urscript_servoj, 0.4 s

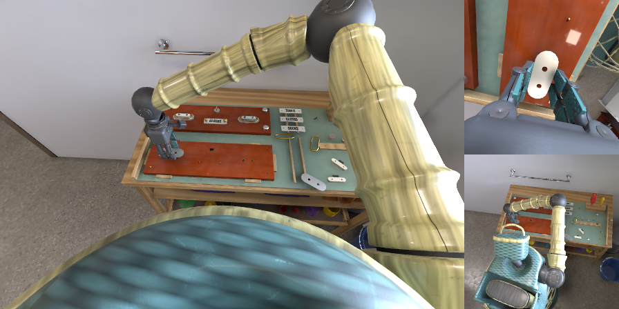R joints 104 -12 67 97 102 64 3, 501 345 82, 1 0 -100, -98 -18 -1, 40. Torso joints 663. Base. Camera 120 17 700, 55 13 -82, 22 -97 0
servoj([1.8236, -0.2017, 1.1720, 1.6950, 1.7756, 1.1086, 0.0492])
rq_move(165)
set_torso([0.663])
set_base([0.000, 0.000, 0.0000])

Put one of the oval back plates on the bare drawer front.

servoj([1.8031, -0.2157, 1.1535, 1.6811, 1.7544, 1.0897, 0.0558])
rq_move(188)
